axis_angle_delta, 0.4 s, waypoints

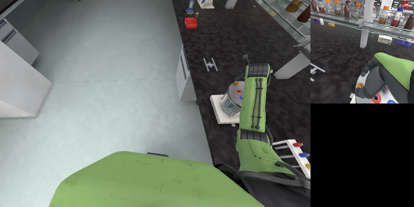R 635 -428 1066, 41 13 -90, 31 -95 0, 21, tips 15 22 125, 15 72 125, 6 44 74, -10 40 66. Base. Camera 115 8 1589, 48 6 -87, 13 -99 0

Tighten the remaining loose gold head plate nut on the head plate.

position: -0.1 -0.1 2.2; rotation: 0.01 0.00 -1.00 1.0; gripper: 2.1; thumb: 0.0 0.0 0.0; index: 0.0 0.0 -0.1; middle: 0.0 0.0 0.0; ring: 0.0 0.0 0.0
base: 0.0 0.0 0.0
